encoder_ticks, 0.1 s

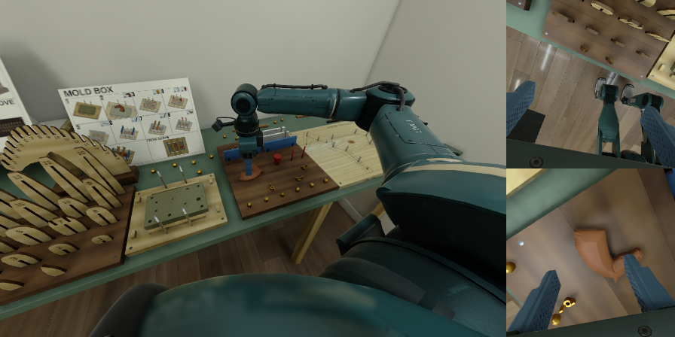R joints 91 52 -91 103 90 -90 -11, 463 -246 71, 0 -1 -100, 88 -47 1, 67. L joints -25 135 37 90 130 -93 25, 438 325 298, 0 0 -100, 0 -100 0, 110. Torso joints 373. Base. Head -31 43. Camera 100 -43 437, 62 -38 -68, -52 -85 0
3084,2642,1008,3215,3072,1025,1919,67,1764,3586,2469,3072,3528,994,2337,110,373,0,0,2048,1690,2537

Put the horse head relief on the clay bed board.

3059,2638,1000,3205,3052,1049,1909,67,1764,3586,2469,3072,3528,994,2337,110,373,0,0,2048,1691,2537
